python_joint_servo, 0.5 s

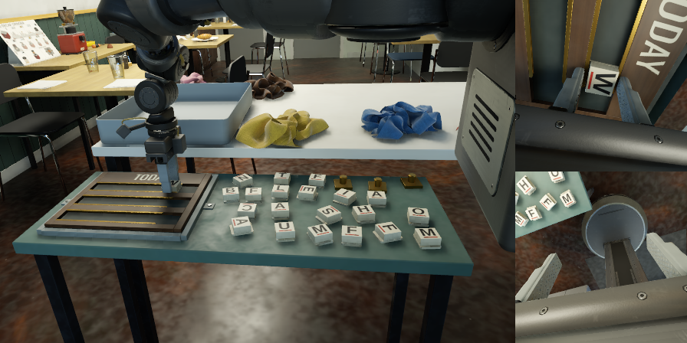R joints 122 -6 -85 118 -75 28 -141, 315 42 330, 0 0 -100, 0 -100 0, 110. L joints 88 63 -126 55 -58 20 4, 453 692 35, 0 0 -100, 99 11 0, 43. Torso joints 692. Base. Camera -294 274 437, 87 24 -42, 25 -97 -5
right.servo_j([2.125, -0.105, -1.484, 2.063, -1.307, 0.490, -2.453])
right.gripper.move(0.110)
left.servo_j([1.538, 1.104, -2.192, 0.957, -1.009, 0.345, 0.072])
left.gripper.move(0.043)
torso.move(0.692)
base.move(0.000, 0.000, 0.000)

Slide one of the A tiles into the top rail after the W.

right.servo_j([2.126, -0.105, -1.483, 2.064, -1.306, 0.490, -2.452])
left.servo_j([1.607, 1.138, -2.184, 1.027, -1.067, 0.302, 0.076])
left.gripper.move(0.044)
